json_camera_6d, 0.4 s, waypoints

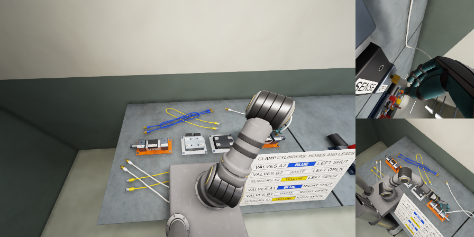R 577 69 672, 82 57 9, 45 -72 52, 7, tips 12 29 105, 20 50 105, 5 48 106. Base. Camera 1543, 0 -59 -81
{"arm": {"position": [0.577, 0.069, 0.672], "rotation": [-0.363, 0.388, 0.847, 0.448, -0.724, 0.524], "gripper": 0.007, "thumb": [0.012, 0.029, 0.105], "index": [0.020, 0.050, 0.105], "middle": [0.005, 0.048, 0.106]}, "base": [0.000, 0.000, 0.000]}

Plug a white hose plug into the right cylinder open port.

{"arm": {"position": [0.577, 0.070, 0.672], "rotation": [-0.364, 0.384, 0.849, 0.449, -0.726, 0.521], "gripper": 0.000, "thumb": [0.013, 0.031, 0.105], "index": [0.020, 0.051, 0.106], "middle": [0.006, 0.040, 0.105]}, "base": [0.000, 0.000, 0.000]}
